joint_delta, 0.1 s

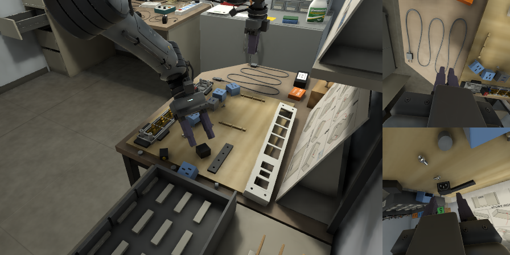R joints 44 25 -121 93 -11 -87 -27, 335 -172 63, 61 -35 -71, 50 86 1, 48. L joints -21 -5 12 115 -5 -93 -8, 301 298 143, 0 0 -100, 0 -100 0, 10. Torso joints 647. Base. Camera 594 -638 531, -41 66 -63, 86 51 -3

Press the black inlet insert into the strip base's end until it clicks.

R501499496499499502500500 L500499501500500500500501 B500500500
